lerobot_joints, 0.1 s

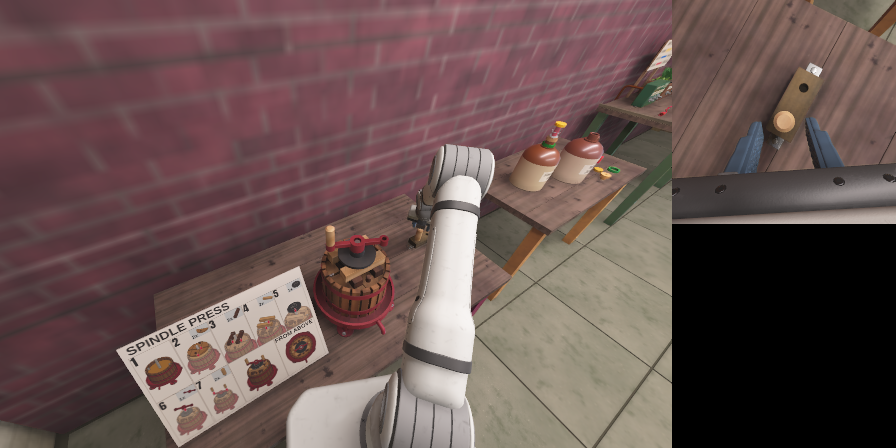R joints 25 54 86 -15 16 23, 690 -315 112, 35 -24 -91, -57 -82 0, 43. Torso joints 537. Base. Camera 5 137 833, 72 -11 -69, -15 -99 0
{"j1.pos": 25.3, "j2.pos": 53.6, "j3.pos": 86.4, "j4.pos": -14.8, "j5.pos": 15.7, "j6.pos": 23.0, "grip.pos": 39, "t1.pos": 536.6, "forward.pos": 0.0, "left.pos": 0.0, "turn_left.pos": 0.0}

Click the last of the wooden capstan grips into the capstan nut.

{"j1.pos": 25.4, "j2.pos": 54.3, "j3.pos": 86.0, "j4.pos": -15.1, "j5.pos": 15.4, "j6.pos": 23.3, "grip.pos": 39, "t1.pos": 536.6, "forward.pos": 0.0, "left.pos": 0.0, "turn_left.pos": 0.0}
